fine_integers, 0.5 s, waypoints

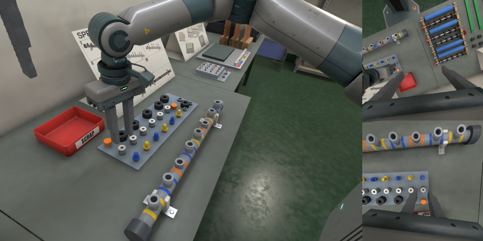R 598 -4 82, -1 0 -100, 0 100 0, 34. L 594 222 319, 0 0 -100, 0 100 0, 128. Base. Camera 243 244 470, 45 -65 -61, -77 -63 10
59809,-366,8186,-37,-31349,38,3394,59392,22207,31898,5,-31395,4,12800,0,0,0

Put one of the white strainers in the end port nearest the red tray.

60203,-108,3900,-28,-31410,-24,3394,59388,22176,31908,4,-31388,-12,12800,-3,3,5
